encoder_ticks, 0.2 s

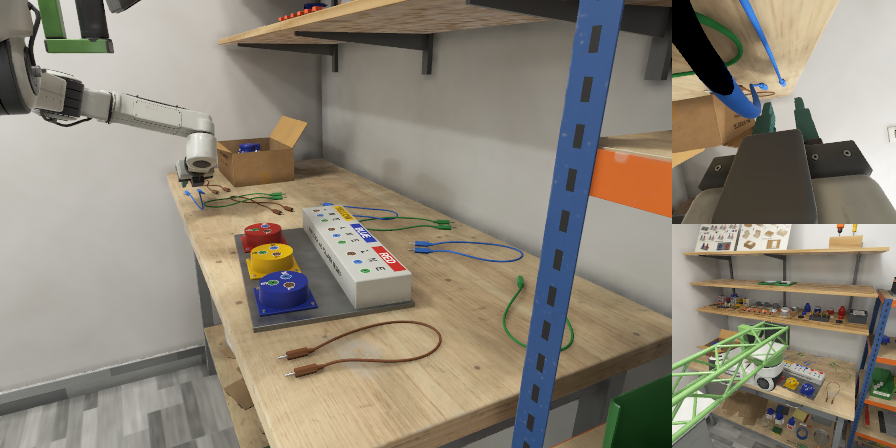R joints -98 84 106 79 -27 -78 77, 555 646 61, -19 83 -53, -97 -23 0, 30. Torso joints 483. Base. Camera 610 -745 387, 26 91 -33, 96 -28 -1
934,3001,3258,2951,1746,1165,2928,30,483,0,0,2048

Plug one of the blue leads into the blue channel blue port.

944,2988,3253,2889,1749,1202,2949,30,483,0,0,2048
